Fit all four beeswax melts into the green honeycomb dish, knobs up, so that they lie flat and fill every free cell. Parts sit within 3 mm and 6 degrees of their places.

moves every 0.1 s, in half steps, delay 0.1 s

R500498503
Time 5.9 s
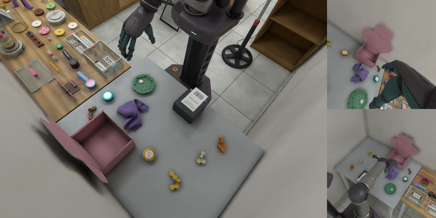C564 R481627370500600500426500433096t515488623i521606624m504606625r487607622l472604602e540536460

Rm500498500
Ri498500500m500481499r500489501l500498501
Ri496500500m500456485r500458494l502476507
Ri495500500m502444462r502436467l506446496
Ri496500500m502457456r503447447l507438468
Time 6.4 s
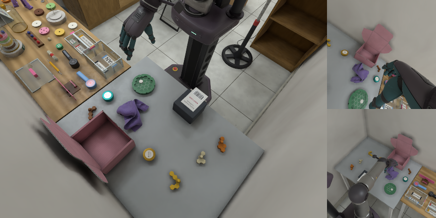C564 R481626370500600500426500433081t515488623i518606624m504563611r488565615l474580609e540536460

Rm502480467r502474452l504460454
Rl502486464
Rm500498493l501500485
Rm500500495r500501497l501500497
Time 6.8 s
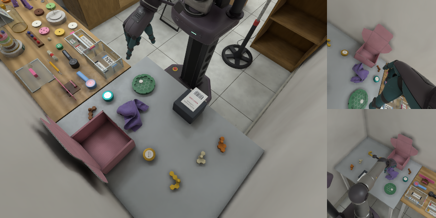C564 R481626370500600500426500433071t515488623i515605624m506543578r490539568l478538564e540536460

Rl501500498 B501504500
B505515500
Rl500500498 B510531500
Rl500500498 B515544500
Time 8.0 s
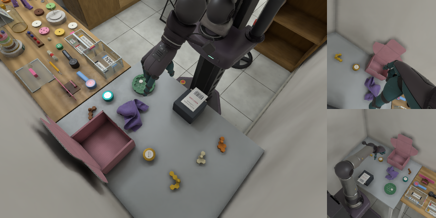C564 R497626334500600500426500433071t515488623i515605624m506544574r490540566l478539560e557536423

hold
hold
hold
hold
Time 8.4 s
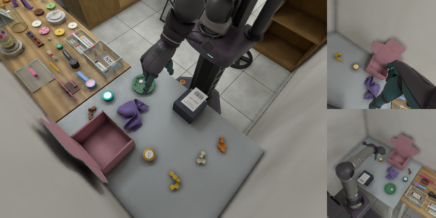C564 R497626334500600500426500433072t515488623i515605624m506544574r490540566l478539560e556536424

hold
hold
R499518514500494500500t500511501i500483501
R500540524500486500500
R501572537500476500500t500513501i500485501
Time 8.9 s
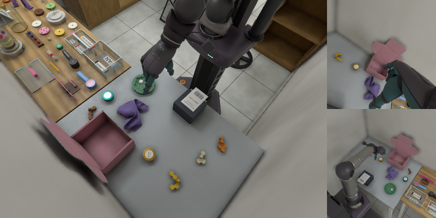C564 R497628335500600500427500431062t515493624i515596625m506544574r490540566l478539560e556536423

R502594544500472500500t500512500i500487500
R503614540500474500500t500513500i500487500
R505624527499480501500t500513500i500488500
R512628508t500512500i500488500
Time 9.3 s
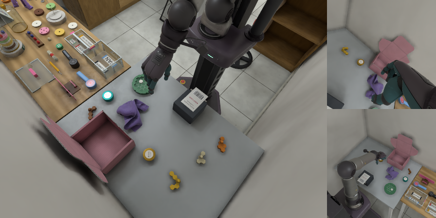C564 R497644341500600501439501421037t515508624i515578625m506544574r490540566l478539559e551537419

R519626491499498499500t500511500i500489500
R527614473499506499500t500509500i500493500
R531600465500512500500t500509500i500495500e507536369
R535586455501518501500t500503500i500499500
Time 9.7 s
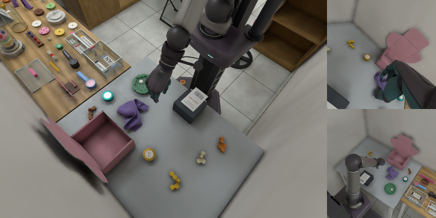C564 R501665339501600500439501420019t515521624i516568625m506544574r490540566l478539559e545542400

R543580446500526503500t501506499i501491498m500500499r500500499l501501499
R552574435500530503500t500504500i499498500m500500501r500500501l501500500
R560564426499536501500t500504500i499499500
R566554420499538501500t500503500i500499500m500500501r500500501
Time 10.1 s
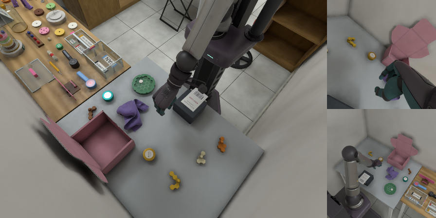C564 R508679329501600500428501430011t516527624i516563625m506543574r490540566l479539559e559552377

R570542417500540500500t501514496i502487496m500500497r500500498l500501498
R576530414499540501500t500501500i500501500m500500499r500500499l500501500
R582518409499542501500e733666471
R588508406499542501500m500500502r500500501l500500501e706678494
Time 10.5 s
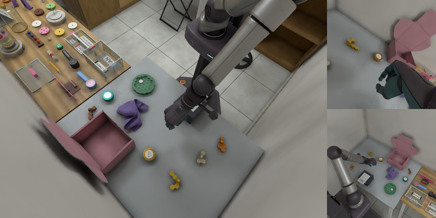C564 R519687315501600501414501450002t516534623i516559624m506543573r490540565l479539559e595574365

R589500408499544501500m500500501e661672510
R590496412500546503500
R587494418499546501500
R583492424500544500500
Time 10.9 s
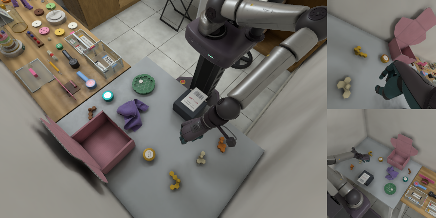C564 R535687299500600500404500473009t515529624i516564625m506544574r490540566l478539559e618600366

R564498443500536500500
R545504463500528500500
R524512482500518500500
R510514494
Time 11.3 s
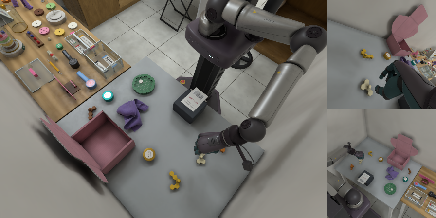C564 R545687289500600500400500493010t515529624i516564625m506544574r490540566l478539559e619610365

R503512500
R500508503
R500506503
hold
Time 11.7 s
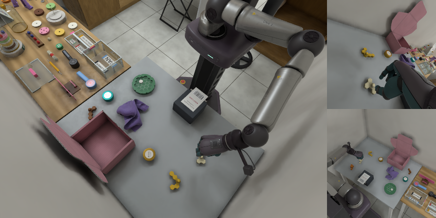C564 R546690289500600500400500496010t515529624i516564625m506544574r490540566l478539559e619611364

R500502503
hold
R500500503
hold
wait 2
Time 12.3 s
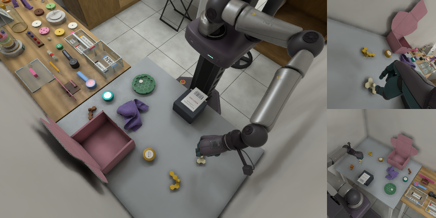C564 R546690289500600500400500496010t515529624i516564625m506544574r490540566l478539559e619611364

hold
R498498504
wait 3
R500512503
R501528504
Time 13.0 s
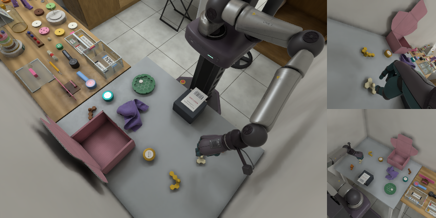C564 R546690289500600500400500496010t515529624i516564625m506544574r490540566l478539559e619611364

R500542506
R498544504
R498538504e500534494
R499530501e499526496
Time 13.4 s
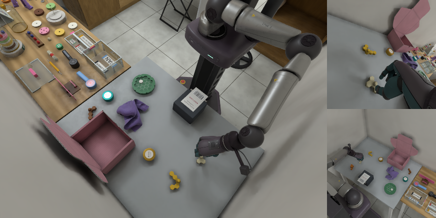C564 R546697289500600500400500496010t515529624i516564625m506544574r490540566l478539559e619615363

R500520503e499522496
R500514503e499510499
Re500504500
hold
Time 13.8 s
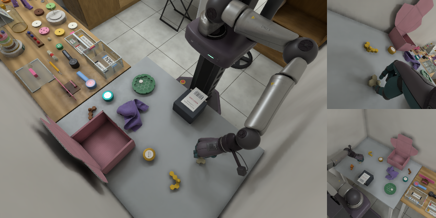C564 R546701289500600500400500496010t515529624i516564625m506544574r490540566l478539559e619618363

hold
Rt500505500i500496500
hold
hold
Rt499504500i500496500
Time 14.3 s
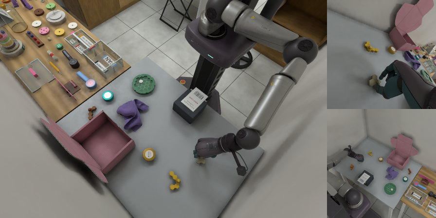C564 R546701289500600500400500496004t515533624i516561625m506543574r490540566l478539559e619618363

Rt499504500i500496500
Rt500502499i500498499
Rt501507497i501493497m500500498r500500499l501500499
Rt502512495i502488495m500500497r500500497l501500497
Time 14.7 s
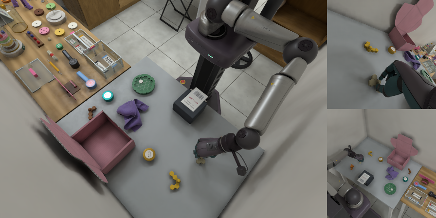C564 R546701289500600500400500496003t515534625i516560625m506543574r490540566l478539559e619618363

Rt502514496i502488496
R499490501m500500497r500500497
R499482501m500500497r500500497l501500498
R500468503t501512496i502488496m500500497l500500498
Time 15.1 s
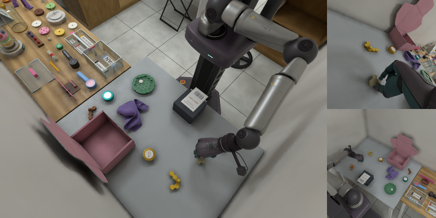C564 R546700289500600500400500496001t515536624i516560625m506544571r490540563l479539557e619617363

R500460503m500500497r500500497l500500498
R500454503m500500497r500500497l500500498
R499454501
R500466503m500500497r500501497l500501498
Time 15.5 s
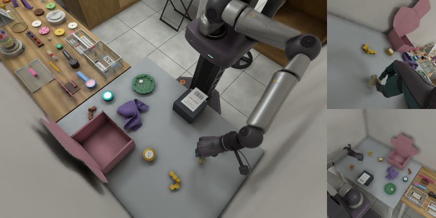C564 R546694289500600500400500496001t515536624i516560625m506544567r490540559l479540554e619613364

hold
hold
Rt502512496m500501498r500501499l500501499
hold
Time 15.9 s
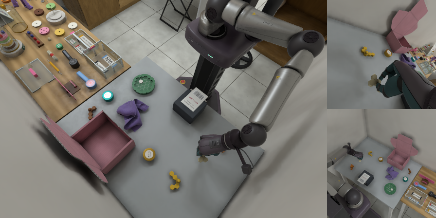C564 R546691289500600500400500496001t515536624i516560625m506544565r490541557l478541552e619611364

hold
R497476503500494500500m500500499r499501499l500501499
R491450502500486500500e504470510
R481414503500474500500
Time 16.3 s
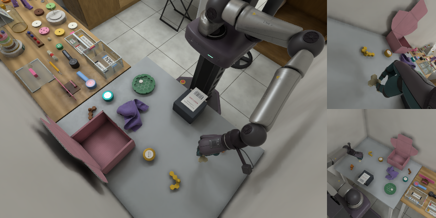C564 R546689289500600500400500494001t515536624i516560625m506545563r490542556l478542551e620609365

R470390505500464500500
R456376507500458500500
R446372508500454500500
R437374507499454501500
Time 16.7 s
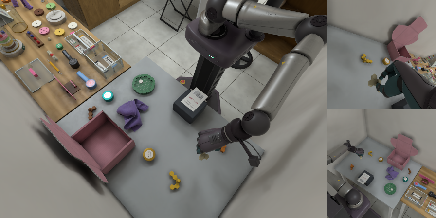C564 R540671290500600500404500474001t515536624i516560625m506545563r490542556l478542551e616591368

R432376507499454501500e435378526
R426380507499452501500e419380526
R420382506500452500500e403384529
R416388508500452500500e390388533
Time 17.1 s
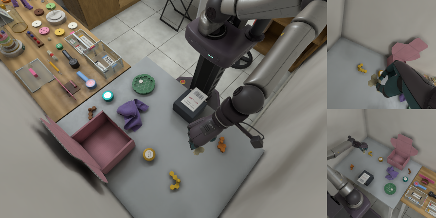C564 R529651290500600500414500448001t515536624i516560625m506545563r490542556l478542551e603570373

R411392511497452500500e381396538
R410404516497452500500e377408542
R409418521497452500500
R412442530500450500500
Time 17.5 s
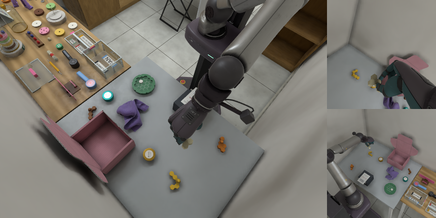C564 R514633292501600499432500427001t515536624i516560625m506545563r490542556l478542551e582554380

R417462542500450500500
R423488555499450501500
R432510568497452500500
R441532579497452500500
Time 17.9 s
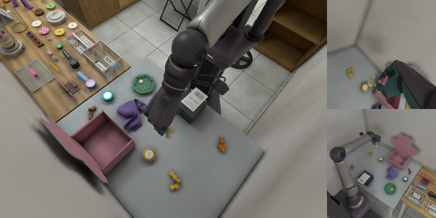C564 R500628299501600500456500410001t515536624i516560625m506545563r490542556l478542551e563546387

R451548589499450499500e423486528
R457562597499450501500
R462572603499450501500
R468580606499450501500
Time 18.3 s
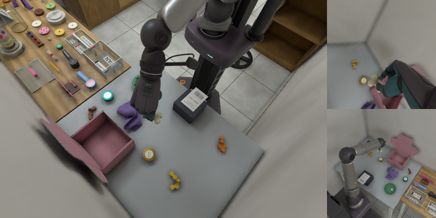C564 R491637313501600499483500401001t515536624i516560625m506545563r490542556l478542551e550544392

R472584607499450499500
R476586609499452499500
R480586611500452500500
R483586611500452500500e430530481
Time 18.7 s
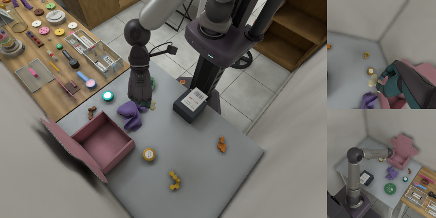C564 R487651331502600499511499401001t515536624i516560625m506545563r490542556l478542551e538546391

R485586610500452500500
R485588610500452500500
R486588611500450500500
R488588610500450500500
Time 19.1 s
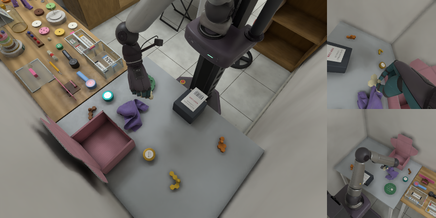C564 R484666349502600500539499408001t515536624i516560625m506545563r490542556l478542551e526553388

R488586610500450500500
R489586606500452500500e420558488
R491582599501456499500e426560488
R494572578501464499500e440554489
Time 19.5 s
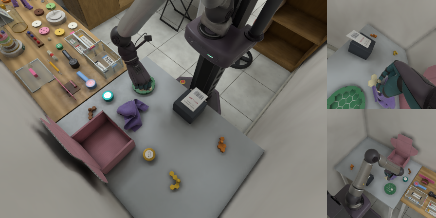C564 R481681367502600500563499423001t515536624i516560625m506545563r490542556l478542551e512562387

R497556554500474500500e454546493
R500540530500484500500e469532495
R500526516e482522495
R501516507e489514496
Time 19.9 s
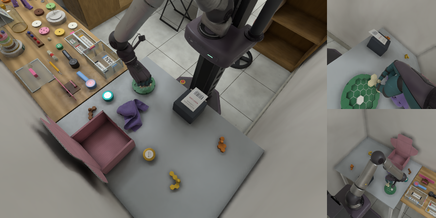C564 R481691376502600501574499433001t515536624i516560625m506545563r490542556l478542551e505568386

R500510503
R500506500
hold
R501502501
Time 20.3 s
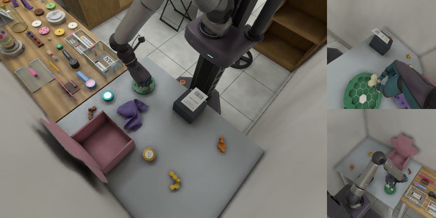C564 R481693377502600501574499433001t515536624i516560625m506545563r490542556l478542551e505569386

R501500501
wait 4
R503498500
hold
hold
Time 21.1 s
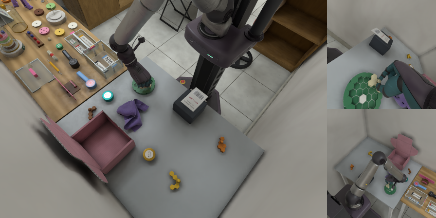C564 R481693376502600501574499433001t515536624i516560625m506545563r490542556l478542551e505569386

R501502501
R499506501499498499500
R497510500
R496512498499496499500
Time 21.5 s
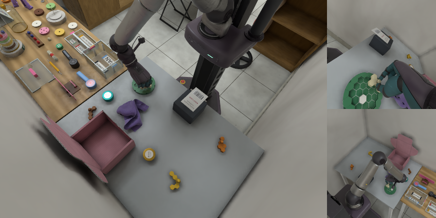C564 R481694376503600501575498434001t515536624i516560625m506545563r490542556l478542551e504570386

R497512500
R500512500
R501512501
R501512501
